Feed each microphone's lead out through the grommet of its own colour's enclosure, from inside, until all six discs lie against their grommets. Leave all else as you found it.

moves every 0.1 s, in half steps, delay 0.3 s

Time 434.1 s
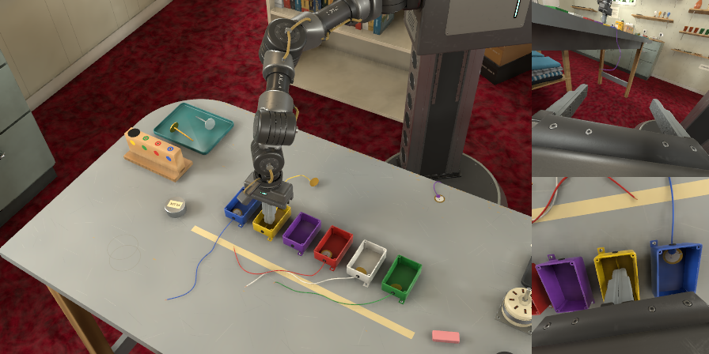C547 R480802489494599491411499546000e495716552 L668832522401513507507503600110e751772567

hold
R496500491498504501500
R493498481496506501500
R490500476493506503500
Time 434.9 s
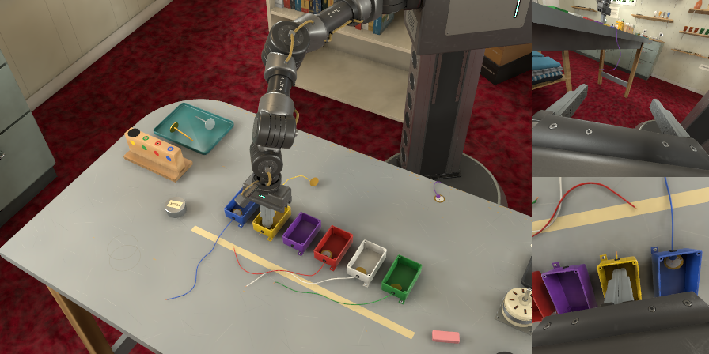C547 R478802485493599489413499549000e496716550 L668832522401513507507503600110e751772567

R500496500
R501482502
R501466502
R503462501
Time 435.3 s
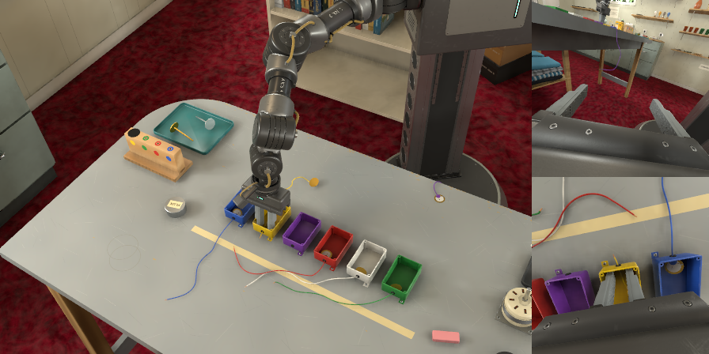C547 R477802484492599487414499551020e497717550 L668832522401513507507503600110e751772567

R501468502
R501482502
hold
hold
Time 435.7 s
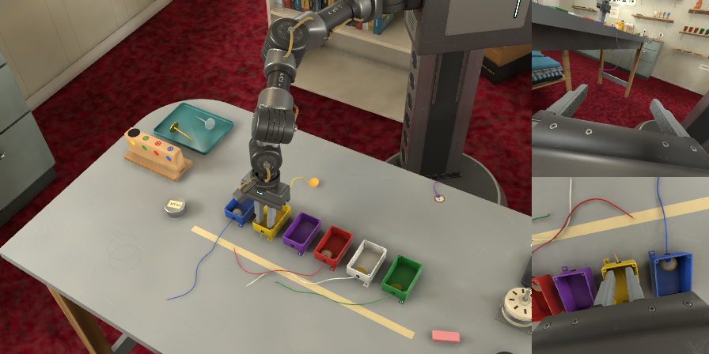C547 R477797484492599487414499551020e496714551 L668832522401513507507503600110e751772567

R500500500
hold
hold
R494500491491502506496
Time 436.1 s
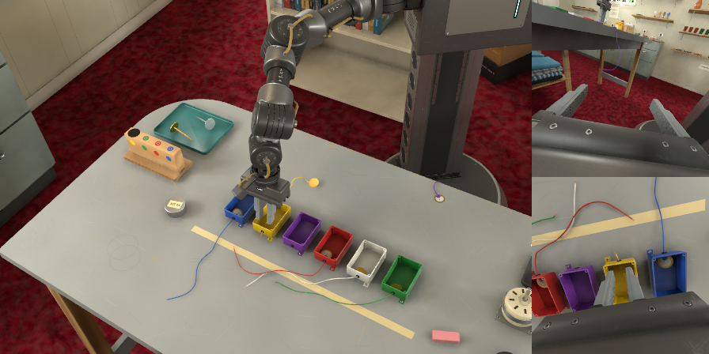C547 R477795484492599487414499551020e496713551 L668832522401513507507503600110e751772567

R490498480481504512500
R487498473472504516500
R486496471468504517500
R488498475472504516500
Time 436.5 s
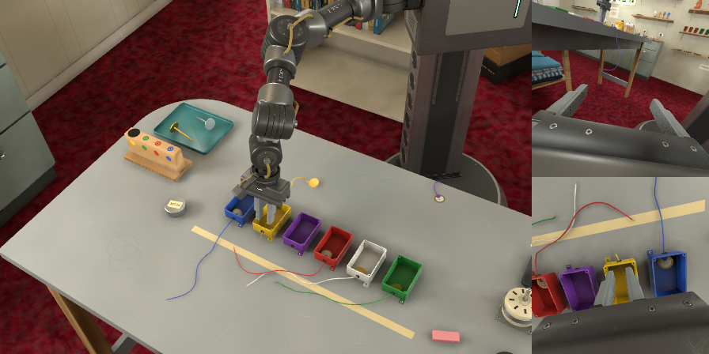C547 R477795483490598485414499551019e495713552 L668832522401513507507503600110e751772567

R491498478477504513500
R493506481486502508500
R493516488
R495522493
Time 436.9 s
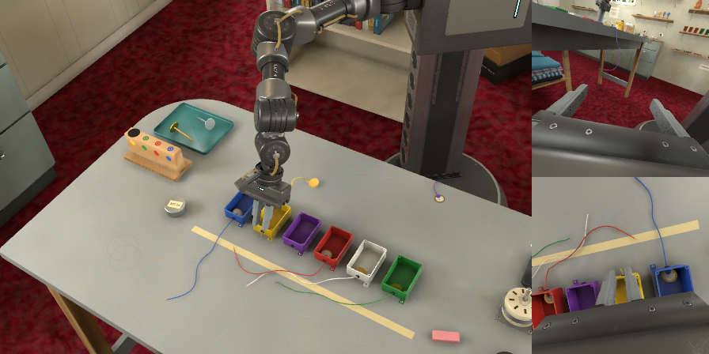C547 R474794478478592467416499554016e489714559 L668832522401513507507503600110e751772567

R497526497
R499524498
R501524502
R501518502
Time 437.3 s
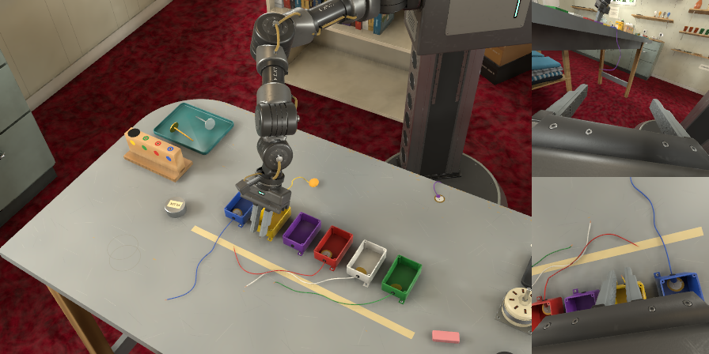C547 R473797475475589462416500555016e488717560 L668832522401513507507503600110e751772567

R501512502
R500506500
hold
hold
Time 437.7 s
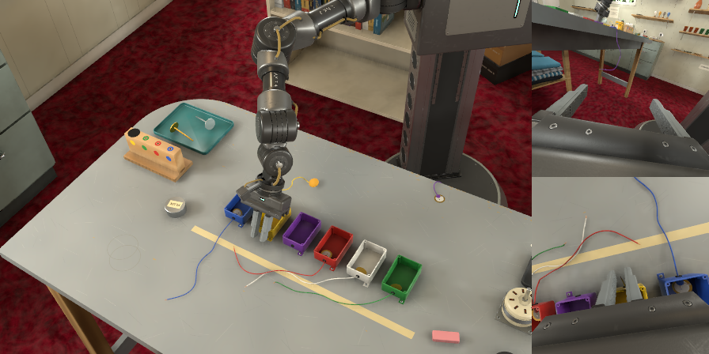C547 R473802475475589462416500555016e489719559 L668832522401513507507503600110e751772567

R501498502500500500484
hold
R500500500
hold
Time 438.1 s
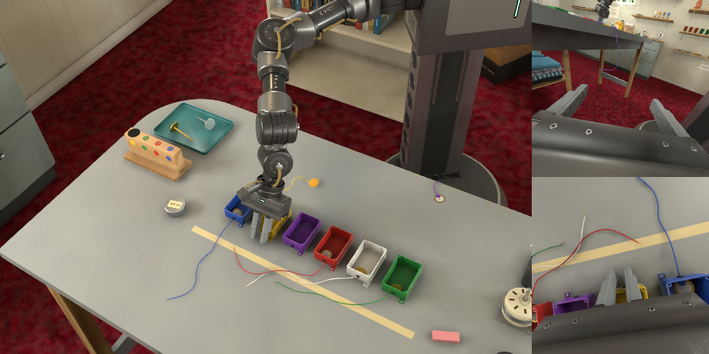C547 R473803475475589462416500555016e489719559 L668832522401513507507503600110e751772567

hold
hold
R499498498
R491494488494500502500
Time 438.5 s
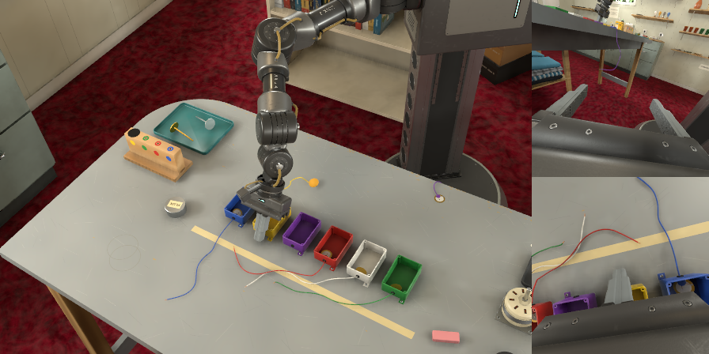C547 R473803475475589462416500555000e489719559 L668832522401513507507503600110e751772567

R480490476490500506500
R471488466487500510500
R469486461485500510500e508498488
R471486460487500510500e510502487
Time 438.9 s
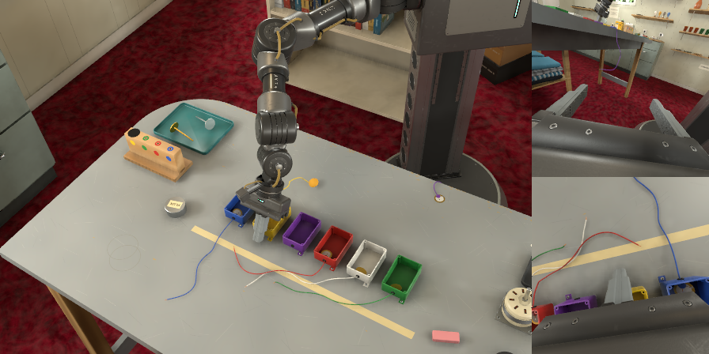C547 R472802473474588460416500555000e489719559 L668832522401513507507503600110e751772567

R474488463486500508500e508504488
R479492470490500506500e508508493
R483492473490500506500e507506491
R480492467488500507500
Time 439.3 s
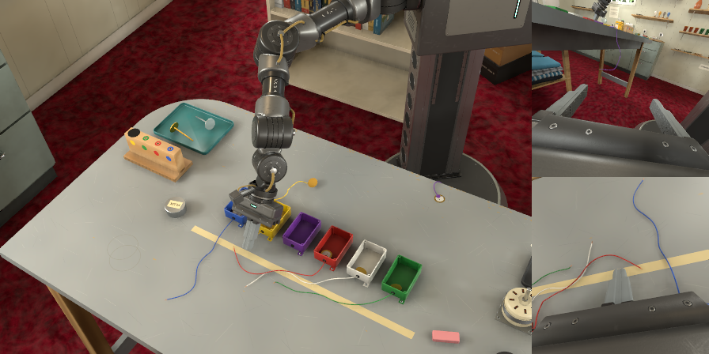C547 R466799466468582452416500555000e490720557 L668832522401513507507503600110e752772567

R473494459487500510500
R468496453483500511500
R470500452483500511500
R471500455485500510500
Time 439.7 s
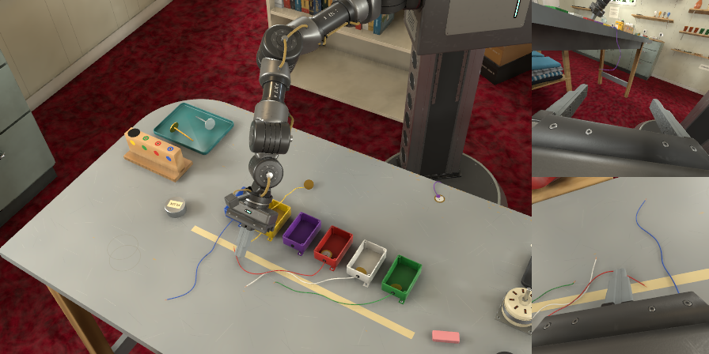C547 R461798459464576446416500555000e492721555 L668832522401513507507503600110e751772567

R479500463486500508524
R487500479491500506500
hold
hold
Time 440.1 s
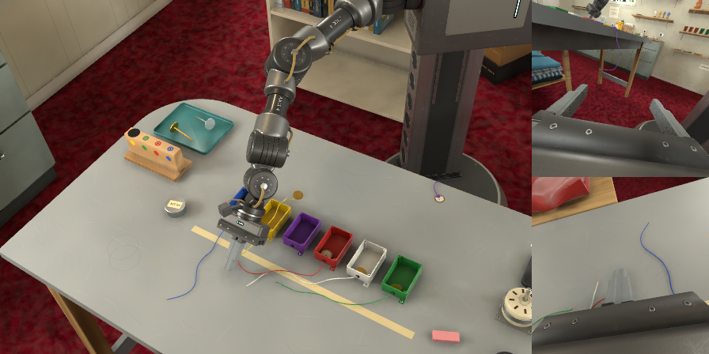C547 R455798449459567438416500555000e497727549 L668832522401513507507503600110e751772567

hold
hold
R500496500
R505484507
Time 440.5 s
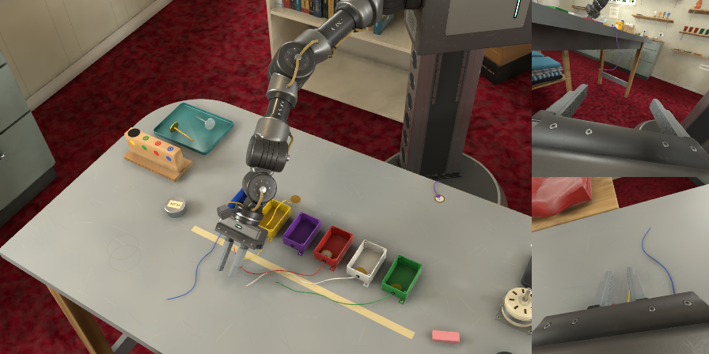C547 R454798448458565436416500555024e499729548 L668832522401513507507503600110e751772567

R510470513
R517466527503500497500
R525472540509500494500
R532486554515500490500
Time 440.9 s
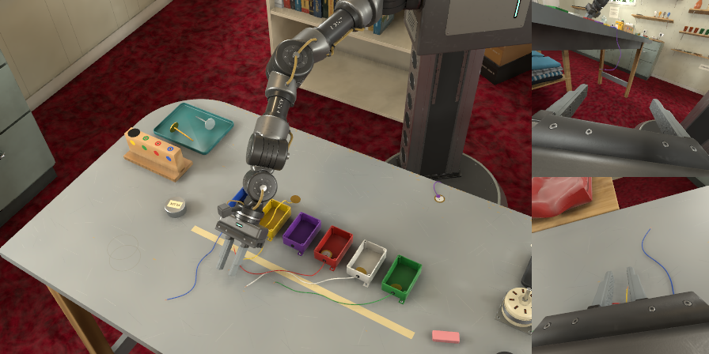C547 R454796449458565436416500555024e498728549 L668832522401513507507503600110e751772567

R541498565521500487500
R547506574524500484500
R548508576526500483500
R543508569524500484500
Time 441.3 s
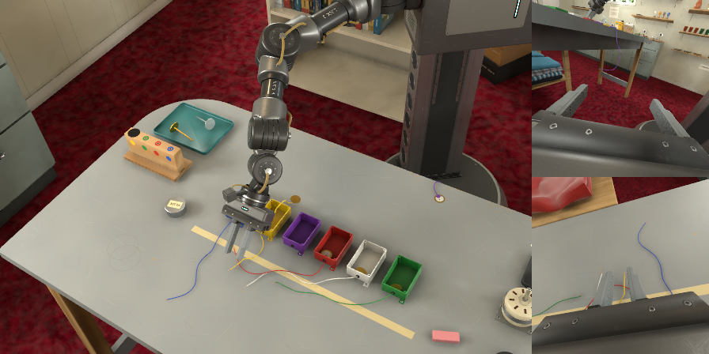C547 R460791457461571441416500555024e491721556 L668832522401513507507503600110e751772567

R538506558521500487500
R527504541514500492500
R517504526509500494500
R508502514505500496500
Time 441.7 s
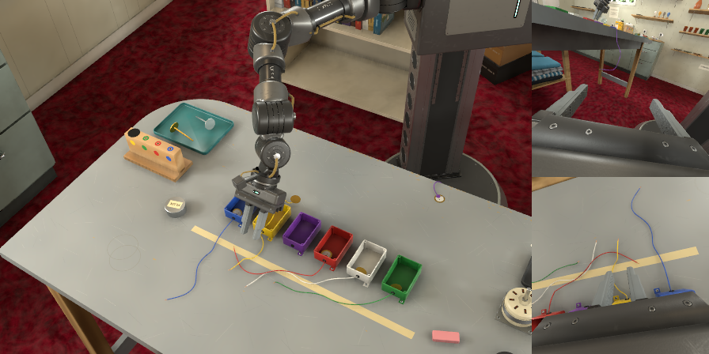C547 R469793472469583453416500555024e487717562 L668832522401513507507503600110e751772567

hold
R501500502502500499500
hold
hold
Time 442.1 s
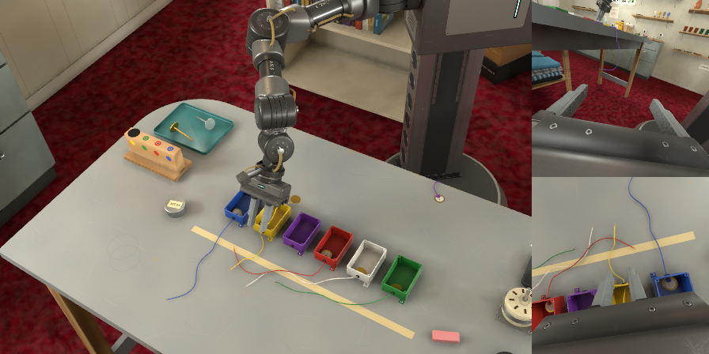C547 R472793477472586458416500555024e485716564 L668832522401513507507503600110e751772567

R507514491507500495500
R511528485514500492500e533500454
R513538484514498492500e536506449
R509538490510500494500
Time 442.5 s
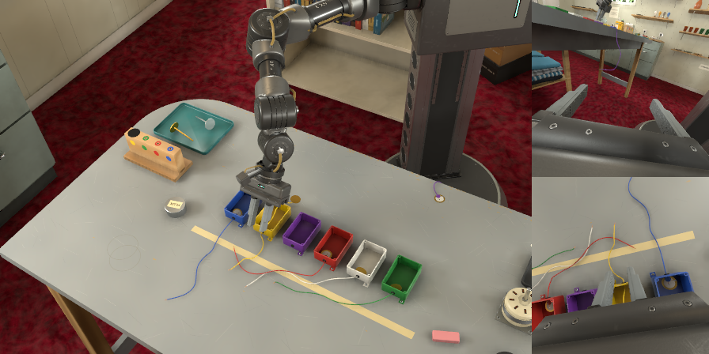C547 R473793477473587458416500555024e485716564 L668832522401513507507503600110e751772567

R503534497
R500530500
R499518503
hold
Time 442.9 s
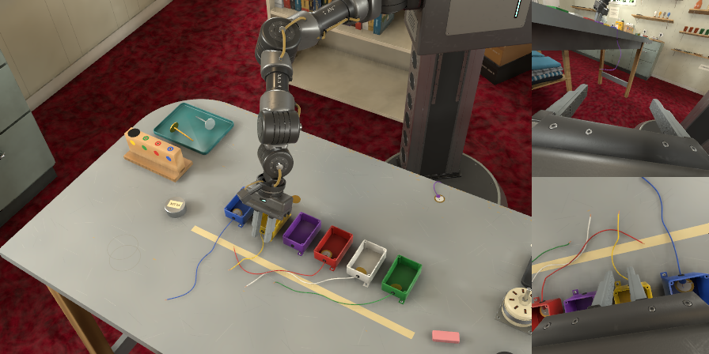C547 R475801474478591466416500555024e491717556 L668832522401513507507503600110e751772567

hold
hold
R500500500500500500476
hold
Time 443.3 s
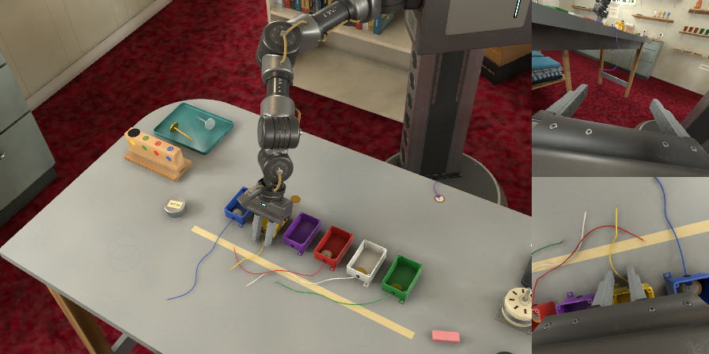C547 R475804474478591466416500555024e492719555 L668832522401513507507503600110e751772567

hold
hold
R500500500
hold
R494498496498500501500
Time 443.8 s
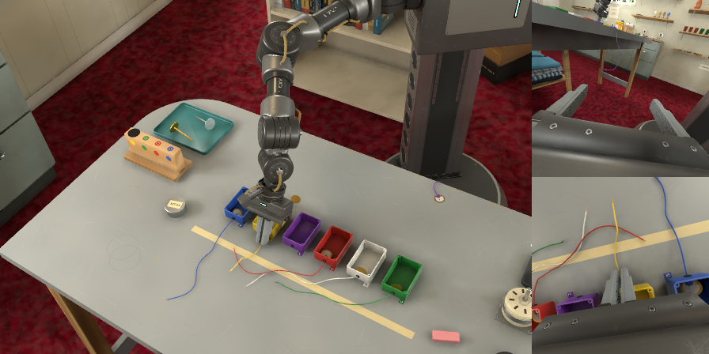C547 R475804474478591466416500555000e492719555 L668832522401513507507503600110e751772567

R484494487495498504500
R475490482493500505500
R474488483493500505500
R480492487494500502500
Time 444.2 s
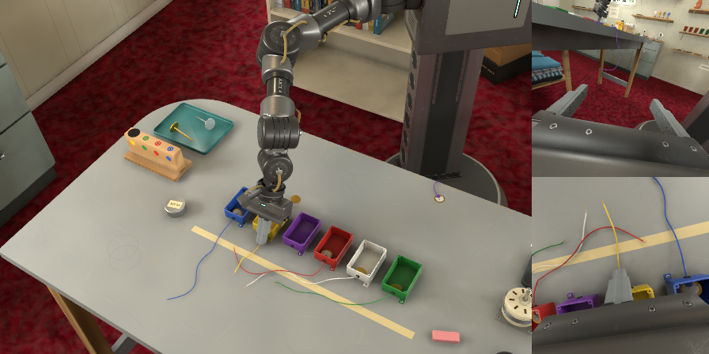C547 R474804473477591465416500555000e492719555 L668832522401513507507503600110e751772567

R489496494
hold
hold
hold
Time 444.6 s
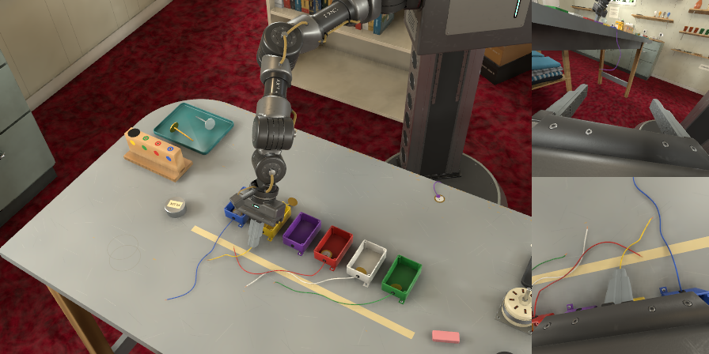C547 R469802470475589462416500554000e492719554 L668832522401513507507503600110e751772567

hold
hold
R499498496499500503500
R494496491497500503500
R494496490
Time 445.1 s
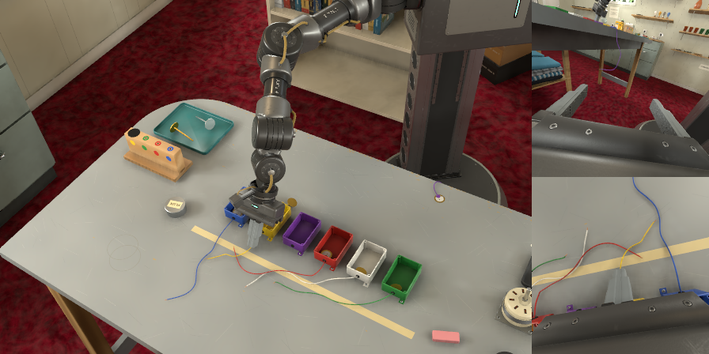C547 R469802470475589462416500554000e492719554 L668832522401513507507503600110e751772567

R492496490496500501500
R492496490496500501500
R492496490496500501500
R494496490496500501500
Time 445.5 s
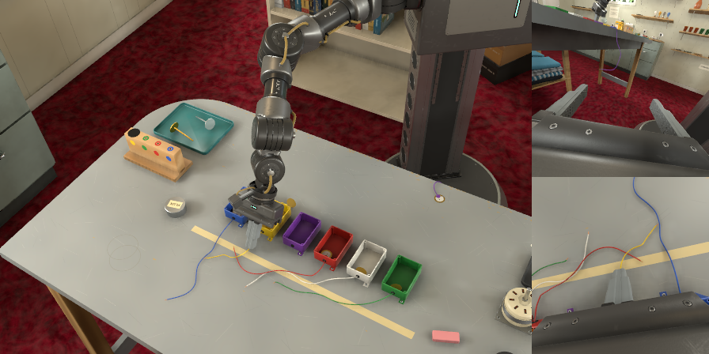C547 R468801468474588460416499554000e493720554 L668832522401513507507503600110e751772567

R494498490497500503500
R494498490497500503500
R494498490496500501500
R494498490496500501500
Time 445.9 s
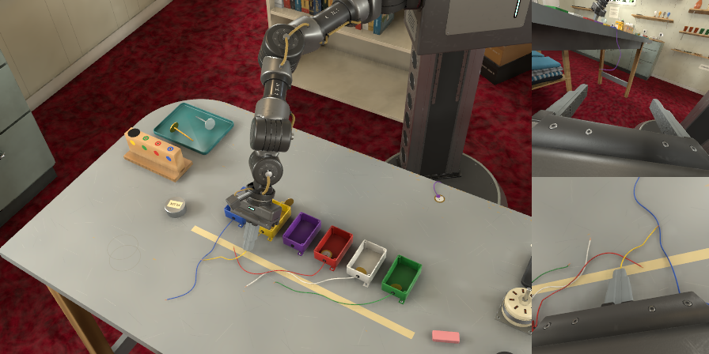C547 R466801466473587458416500554000e493720553 L668832522401513507507503600110e751772567

R494500490496500501500
R494500490497500503500
R494500490497500503500
R494498490496500501500
